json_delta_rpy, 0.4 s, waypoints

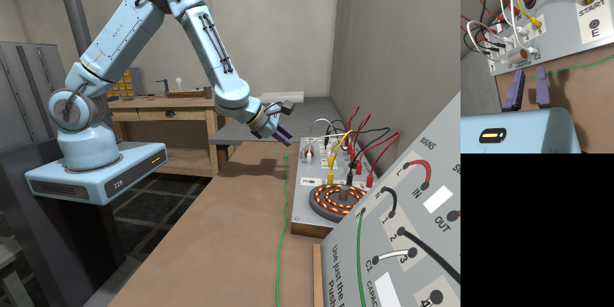R 645 111 107, 69 29 -67, -3 -91 -42, 21. Base. Camera 693 -494 304, -31 88 -35, 95 31 -7

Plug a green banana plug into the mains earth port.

{"arm": {"position": {"x": -7.7, "y": 30.9, "z": -7.8}, "rotation": {"roll": 5.6, "pitch": 17.3, "yaw": -16.9}}, "base": {"forward": 0.0, "left": -0.1, "turn_left": 0.0}}
